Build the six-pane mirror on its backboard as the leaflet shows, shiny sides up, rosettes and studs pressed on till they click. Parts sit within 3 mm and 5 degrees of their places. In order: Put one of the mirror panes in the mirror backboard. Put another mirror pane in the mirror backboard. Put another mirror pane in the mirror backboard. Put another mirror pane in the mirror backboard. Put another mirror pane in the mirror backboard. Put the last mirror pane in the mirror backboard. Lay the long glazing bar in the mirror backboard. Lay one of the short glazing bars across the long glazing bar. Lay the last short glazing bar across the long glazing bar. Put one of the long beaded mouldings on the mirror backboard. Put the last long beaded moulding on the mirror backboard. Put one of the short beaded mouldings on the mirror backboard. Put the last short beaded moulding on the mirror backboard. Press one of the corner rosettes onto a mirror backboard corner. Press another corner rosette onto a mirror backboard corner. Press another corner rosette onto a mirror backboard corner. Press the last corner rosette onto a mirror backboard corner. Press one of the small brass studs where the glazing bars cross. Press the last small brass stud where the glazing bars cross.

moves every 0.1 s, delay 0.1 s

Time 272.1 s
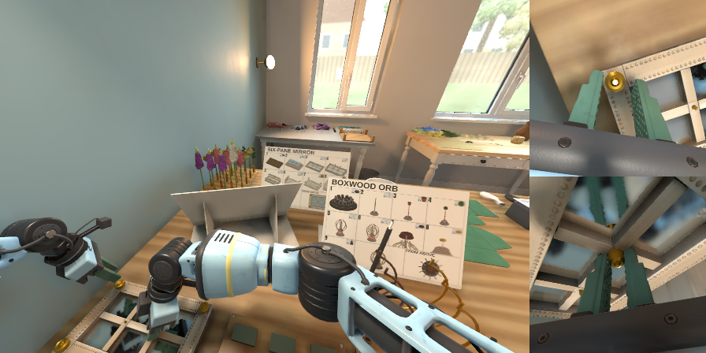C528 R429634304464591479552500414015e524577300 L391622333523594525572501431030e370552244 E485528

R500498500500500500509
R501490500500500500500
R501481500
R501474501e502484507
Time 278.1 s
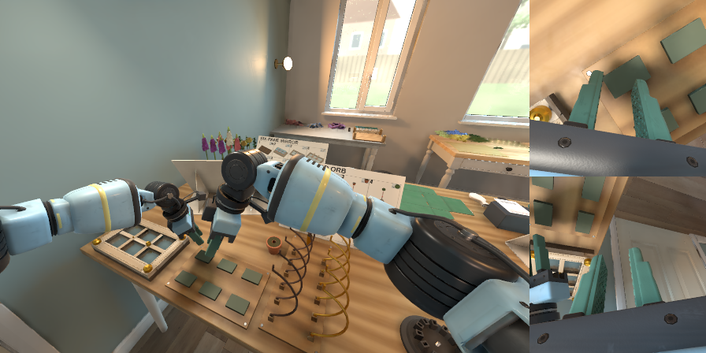C528 R467586325459591495514501401024e554551288 L442622364531594514537502407030e387552292 E508528

R543484509507502494500 L519500474507516503500
R546483510508501493500 L520501473507516504500
R547483511508501493500e533483495 L520501472507516504500
R547483511508502493500e533483493 L520500472507517504500
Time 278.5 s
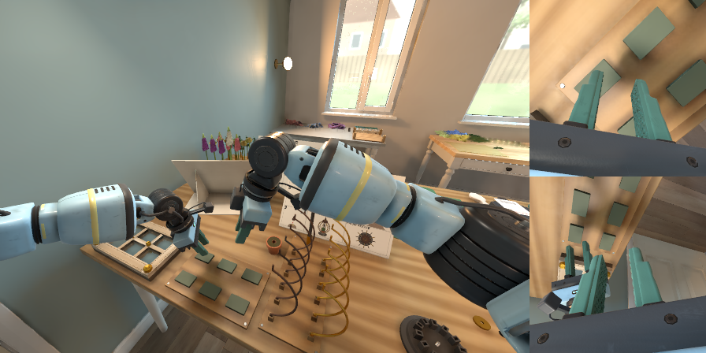C528 R485579328467594507512511401024e567546287 L450622354529594517516513402030e383550290 E508528

R547483510509502492500e530483492 L520500472506517504500
R547482510509501492500 L520501472506517505500
R547481511508501493500 L521501473507517505500
R548482511508502493500 L521502472506517505500
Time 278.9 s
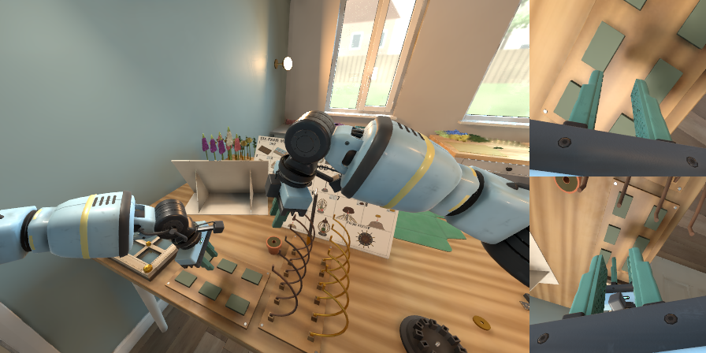C528 R506571333478596520512523403024e581539284 L459622342528594520489524403030e382548289 E508528

R547482511509502493500 L520500472506516504500
R544483510508502493500 L520500472507517505500e507495505
R540484509507502494500 L520500472506517505500e510493507
R531488507506501495500 L520501473506516505500
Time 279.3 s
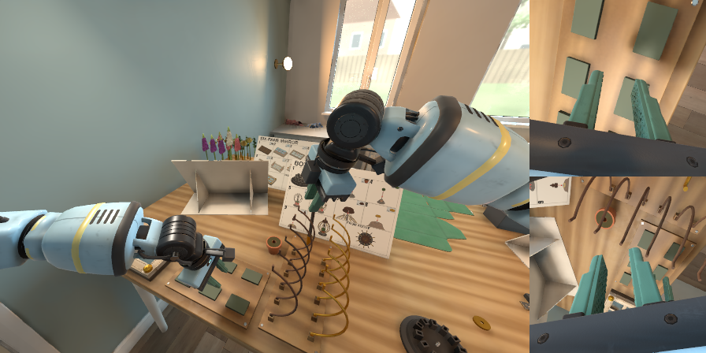C528 R526563338489594533512534407024e593535278 L468623329526594523463532413030e385547291 E508528

R521492505504500497500e510493493 L521501472506516505500
R510496502 L520500472506517506500
L520500473506517506500
L521501474506516506500
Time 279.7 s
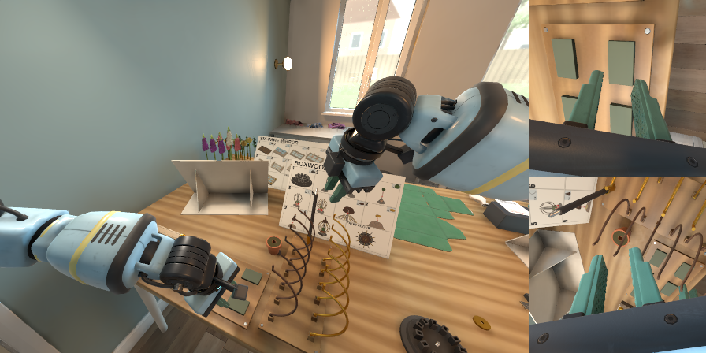C528 R537559340493592539513539409024e599533275 L478623315524593526437536431030e393545296 E508528

L522501475506516506500
L524500476506517506500
L525500478505517506500e536495512
L526500480506516506500e538492512
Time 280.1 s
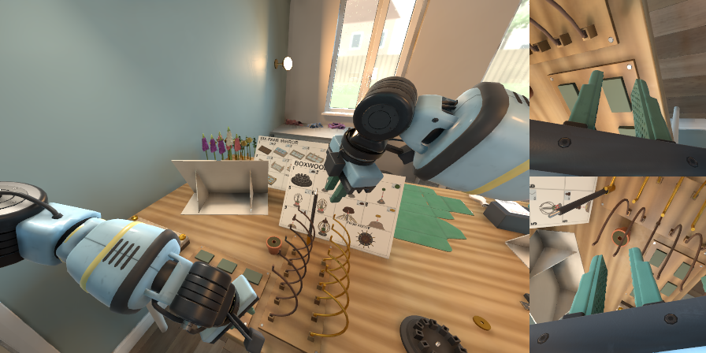C528 R536559340493592538513539409024e599533275 L488623304522593529419534453030e407544301 E508528

L527500482506516506500
L529500484505516507500
L531499485505517507500
L531501486505517507500
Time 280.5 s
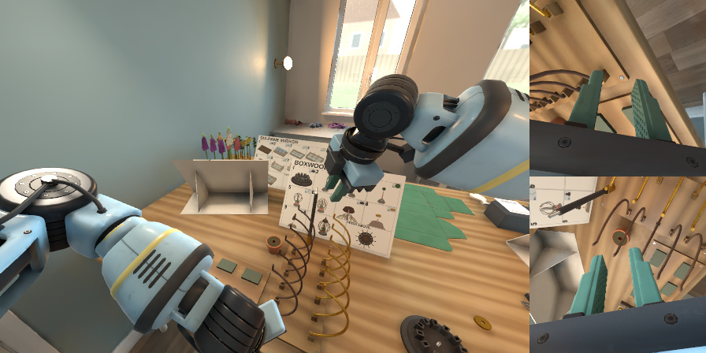C528 R536558339494592539513539409024e599532275 L499622297521593532408529475030e421542304 E508528

L531500488506516506500
L532500489506516507500
L533500488505516507500e543492495
L533500487505516507500
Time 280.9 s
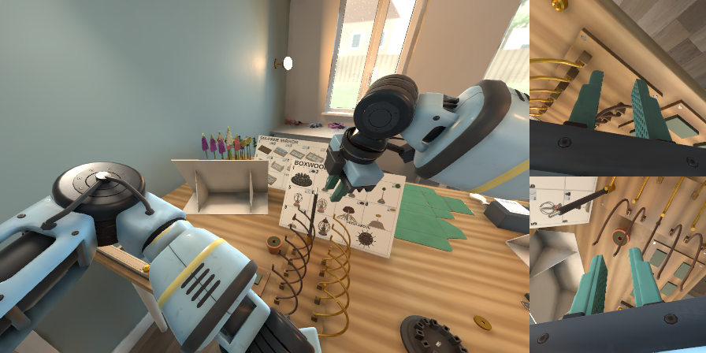C528 R536558339494592538513539409024e599533275 L513623291519592535402520501030e440540304 E508528

L532500488505516507500
L532500488505517508500
L530502490505516507500
L520513494504512505500
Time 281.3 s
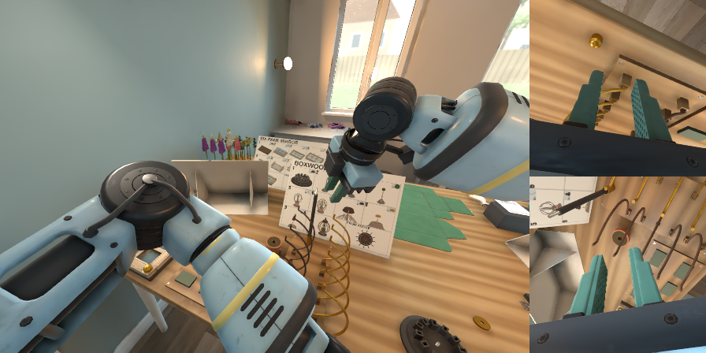C528 R536559340493592538513539409024e599533275 L527623286517591537404507527030e459538300 E508528

L510524500502508504500
L504525505501504502500
R500500501 L503520506
L502511504
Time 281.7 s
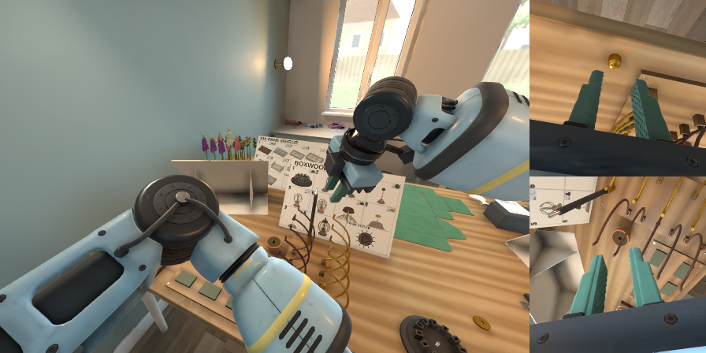C528 R536559340493592538513539409024e599533275 L533632285516591539408500540030e467543298 E508528

hold
L500500500500501500500
hold
hold
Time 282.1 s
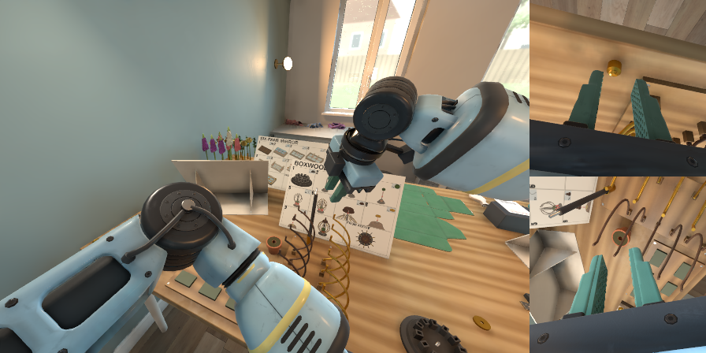C528 R537559340493592539513539409024e599533275 L534634286517591539408500540030e467545298 E508528

hold
L503505502e499509501
L505510504e499519501
L504511504e499517501
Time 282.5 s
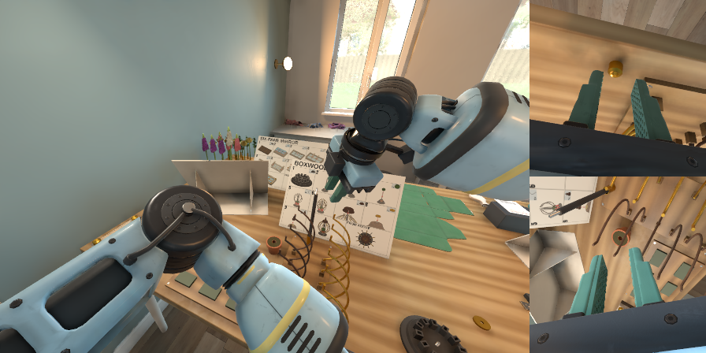C528 R537559340493592539513539409024e599533275 L535636287517591538409500541030e467546298 E508528

L503510504
L502510504
L502508503
L501505502
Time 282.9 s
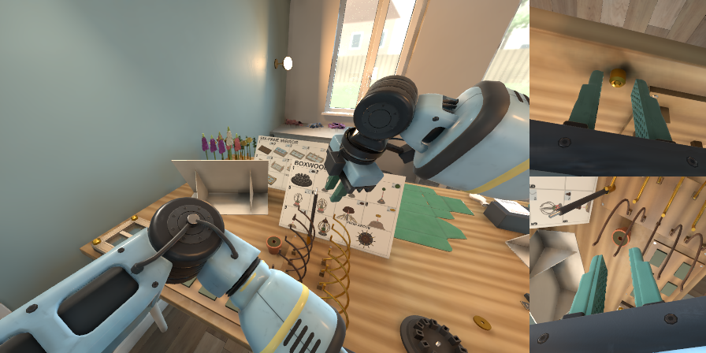C528 R537559340493592539513539409024e599533275 L536640289517591539409500540030e467552298 E508528

hold
hold
hold
L500500500500500500470
hold
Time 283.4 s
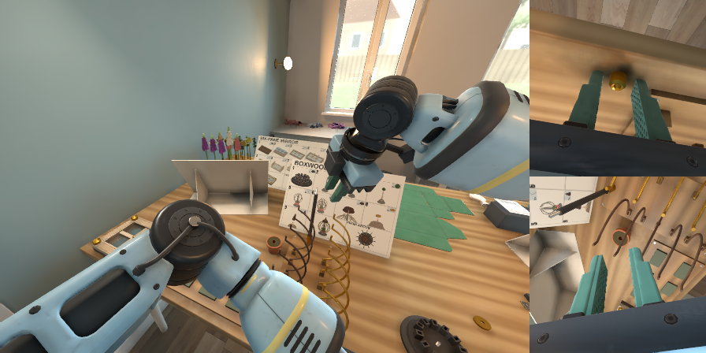C528 R536559340493592539513539409024e599533275 L536641289517591539409500540024e467553298 E508528

hold
hold
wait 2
L498490495
L494480490499501501500
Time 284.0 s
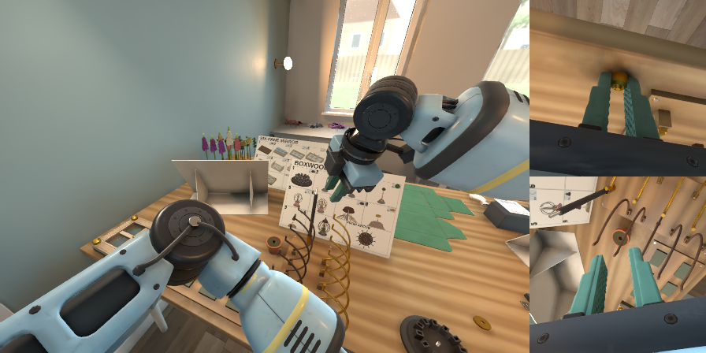C528 R536559340493592538513539409024e599533275 L536641289517591539409500540015e467553298 E508528

L489477486497503504500
L483479483495506507500
L477480481492509509500
L472480482490509510500
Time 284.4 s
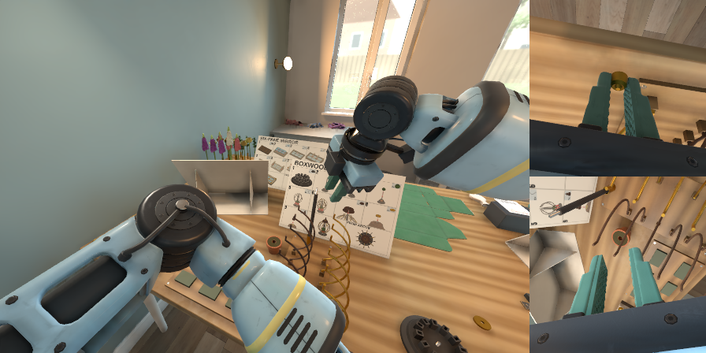C528 R536559340493592539513539409024e599533275 L530631282513594532412496547015e463543300 E508528

L462482492490505509500
L454486505492500508500
L452492517495494505500
L453497526498489503500
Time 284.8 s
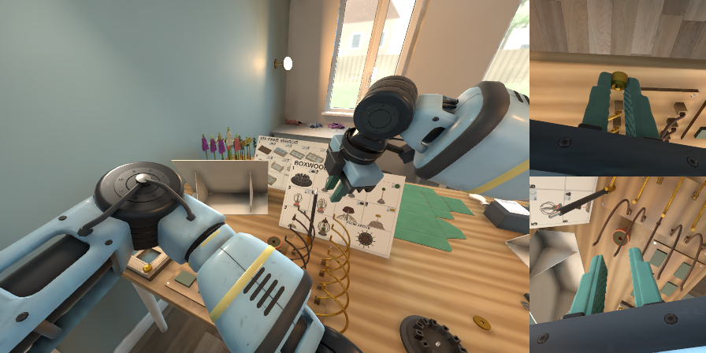C528 R536559340493592539513539409024e599533275 L515624280504598521415492553015e452538302 E508528

L454500530500487502500e453494504
L455500530501487501500e455491500
L455500531502487501500
L455500531502487501500
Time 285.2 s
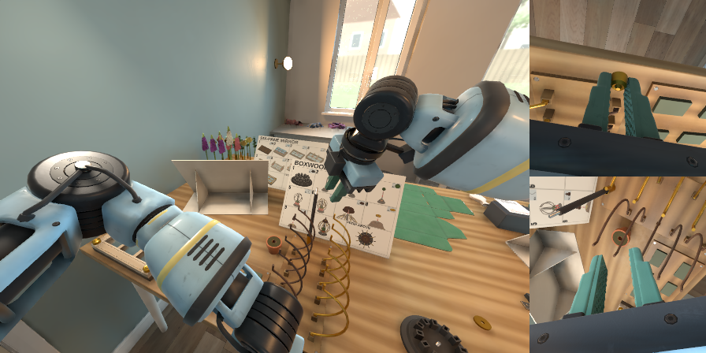C528 R537559340493592538513539409024e599533275 L495623292498598519407491537015e431535304 E508528

L455501531501487501500
L456499531501487501500
L456499531502487501500
L456500531503487501500e463498488
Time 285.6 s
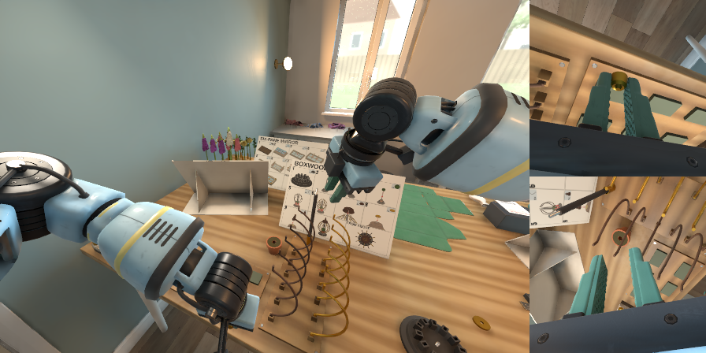C528 R537559340493592539513539409024e599533275 L475624306493598520402489517015e411535301 E508528

L456500530502487501500e467499486
L456499530502487500500e469499485
L456499530503487500500e467507485
L456499531503488501500e468513485
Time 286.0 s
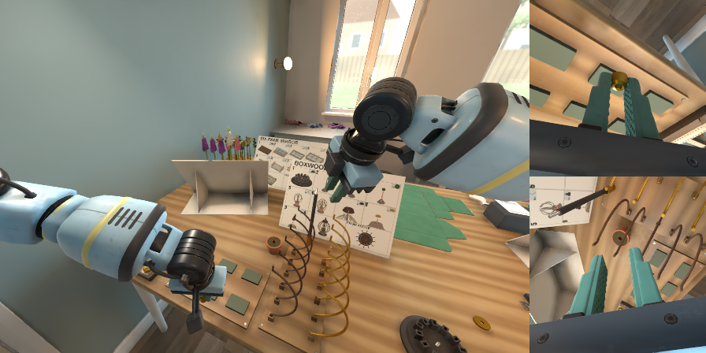C528 R537559340493592538513539409024e599533275 L453623321488597522401489495015e391535293 E508528

L455500531503487501500
L456500531503487500500
L457499531503488500500
L455500530503487501500
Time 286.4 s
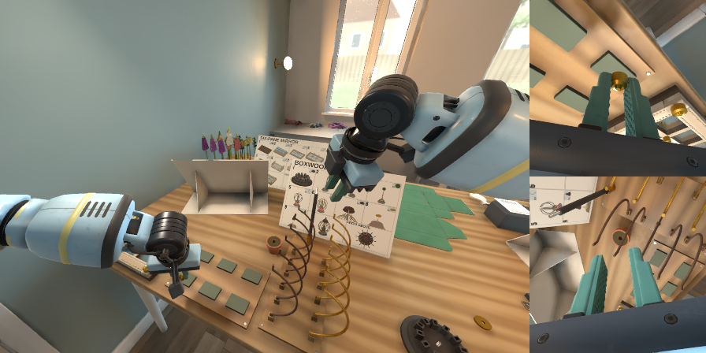C528 R536558340493592539513539409024e599533275 L433622335483596523404489475015e381539287 E508528

L455500530504487501500e489502491
L456500531504488501500
L457499531504488500500e492510494
L456500530504488500500e493512495
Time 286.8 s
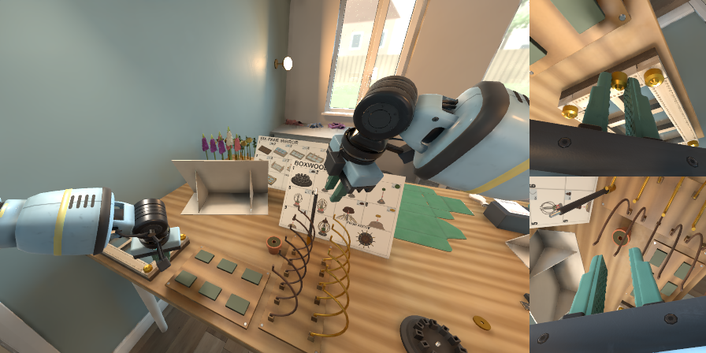C528 R536559340493592539513539409024e599533275 L416623347478595524410490458015e378540284 E508528

L455499531505488500500
L456499531505488500500
L456500530505487501500
L457499531505488501500
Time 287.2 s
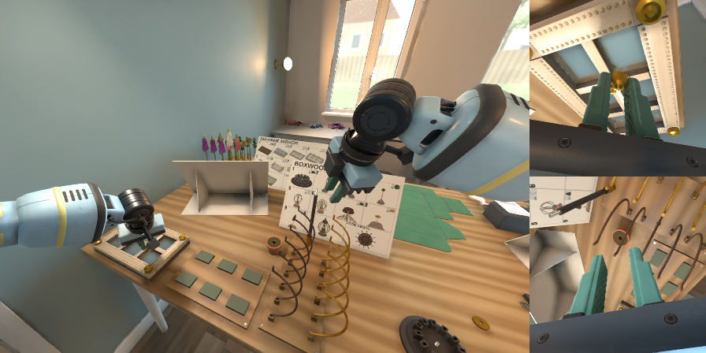C528 R537560340493592539513539409024e599533275 L396623361474593525419493442015e376545284 E508528

L457499532505488500500
L459500531505489500500
L464502527505490500500
L472506521504492500500
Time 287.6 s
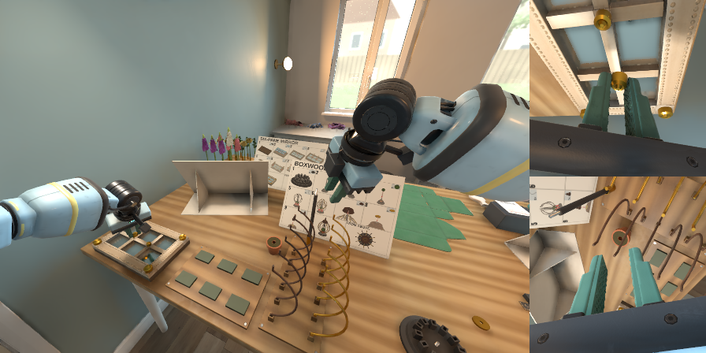C528 R537560340493592539513539409024e599533275 L375623376469592526433498426015e383551289 E508528

L484512513
L495517505501499501500
L501511501
L502504500
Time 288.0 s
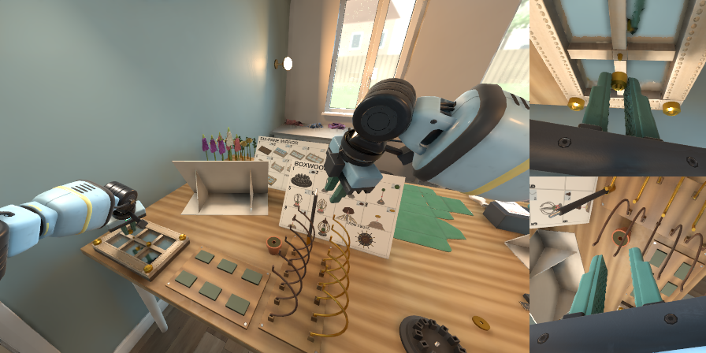C528 R537560340493592539513539409024e599533275 L368628380467591526437500422015e387555292 E508528

hold
hold
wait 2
L500504500
L501508500
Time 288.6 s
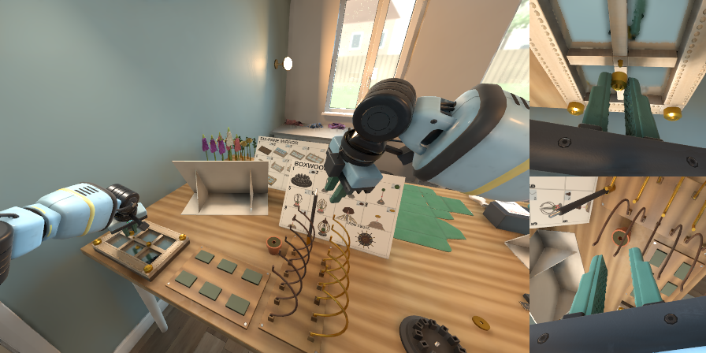C528 R537560340493592539513539409024e599533275 L369629380467591526437500422015e387556292 E508528

L501509500
L500507500
L500506500
L500506500
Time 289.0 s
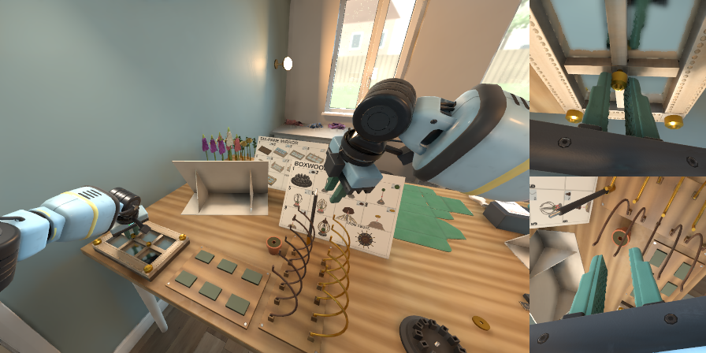C528 R537560340493592538513539409024e599533275 L369632380467591526437500422015e388558293 E508528

hold
L500502499500500499500
hold
hold
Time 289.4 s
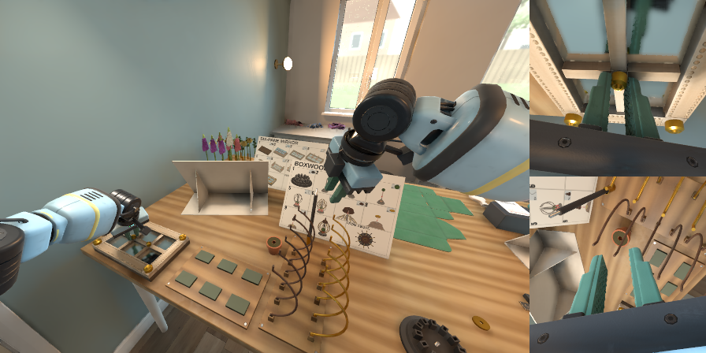C528 R537560340493592539513539409024e599533275 L369634380467591527437500422015e388559293 E508528

L500505500
L500509500
L499509500
hold
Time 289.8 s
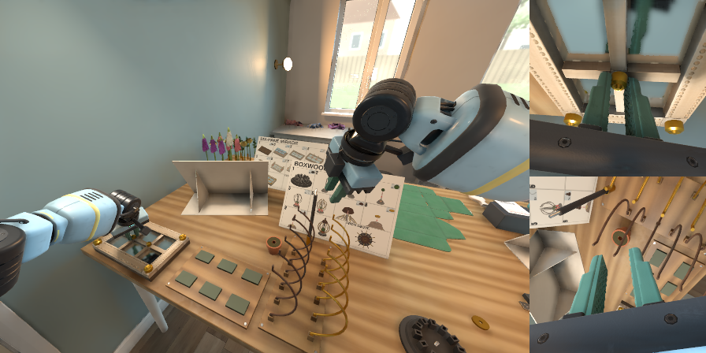C528 R536560340493592539513539409024e599533275 L368634381467590527437501422015e389559293 E508528

hold
L500503500
L499499500
L499498500
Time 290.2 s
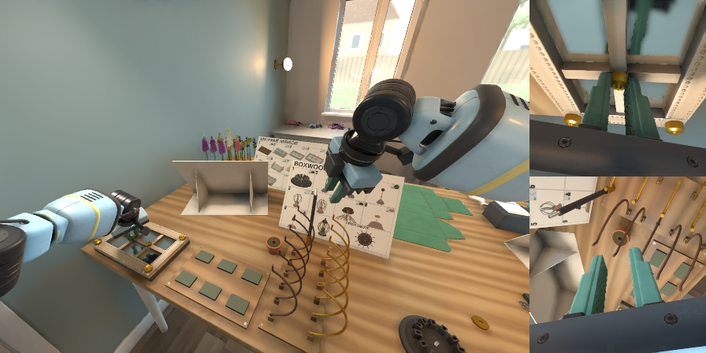C528 R537560340493592539513539409024e599533275 L368634381467590527437501422015e389559293 E508528

hold
hold
hold
L500499500500500500510
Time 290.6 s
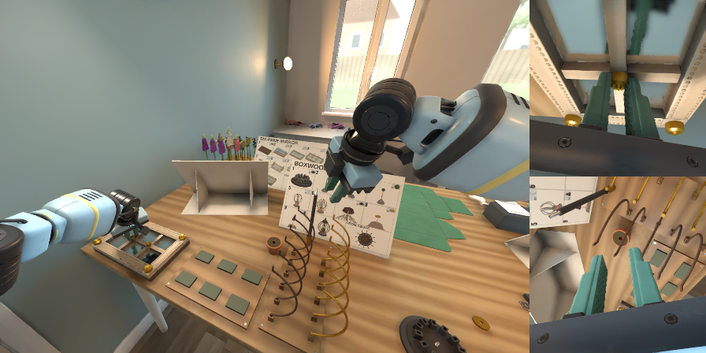C528 R537560340493592538513539409024e599533275 L369634380468591527437501422015e389559293 E508528

L500498500500500501509
L500490500
L500482499500500500512
L501476497
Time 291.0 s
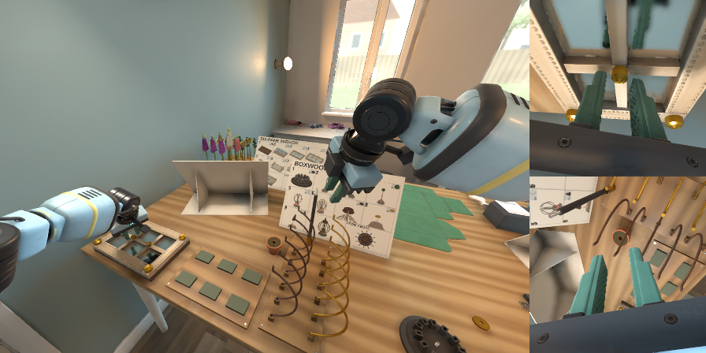C528 R537560340493592539513539409024e599533275 L369631381467591527437500422024e388558293 E508528

L504474495500500500533
L507470489e484475490
L512467482e479473484
L517468475
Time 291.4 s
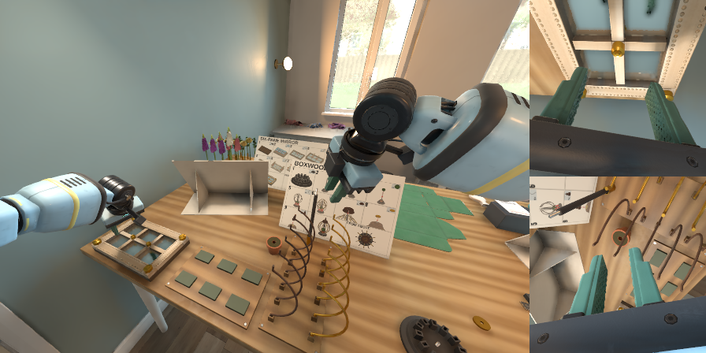C528 R537559340493592538513539409024e599533275 L371618377467590527437500422059e382549289 E508528

L520471471
L519476471
L517479474
L514484480
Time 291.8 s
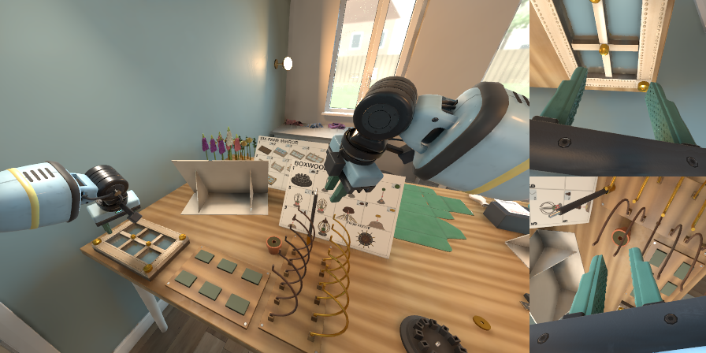C528 R537559340493592538513539409024e599533275 L380604363467590527437501422059e371539277 E508528

L510489486
L505495493
hold
L500500500
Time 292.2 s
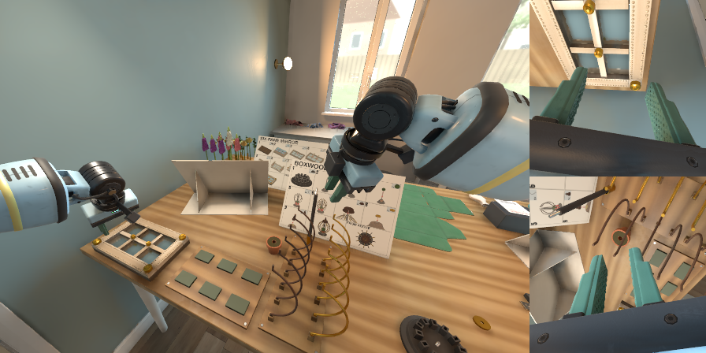C528 R537559340493592538513539409024e599533275 L382601359467590527437501422059e369538275 E508528

hold
hold
hold
hold
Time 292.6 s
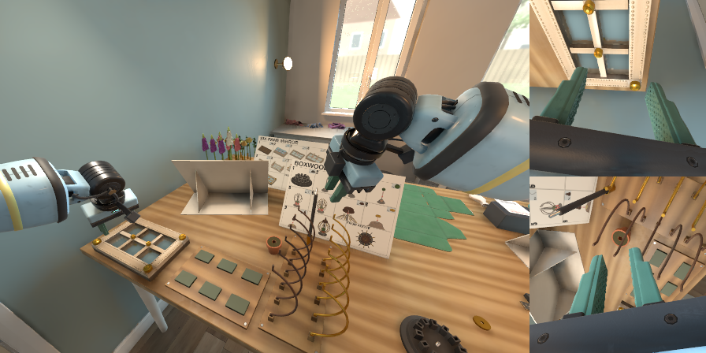C528 R537559340493592539513539409024e599533275 L382601359467591527437500422059e369538275 E508528

hold
hold
hold
hold
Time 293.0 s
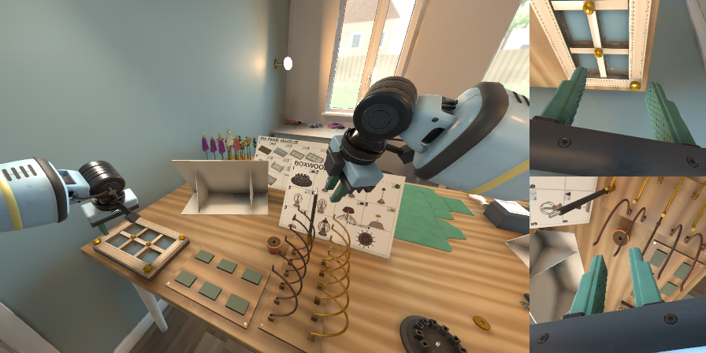C528 R537559340493592539513539409024e599533275 L382601359467591527437500422059e369538275 E508528

done
